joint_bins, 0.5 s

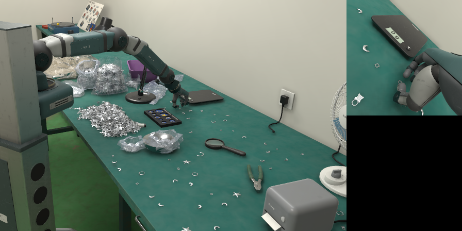R joints 19 80 51 10 8, 783 -229 7, 8 7 -99, 90 -43 4, 7, tips 17 31 106, 18 63 108, 6 43 74. Torso joints 654. Base. Camera -850 -986 715, 83 40 -39, 45 -89 5

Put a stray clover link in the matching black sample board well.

128 136 119 130 128 19 128 128 128 128 128 128 128 128 128 128 128 128 128
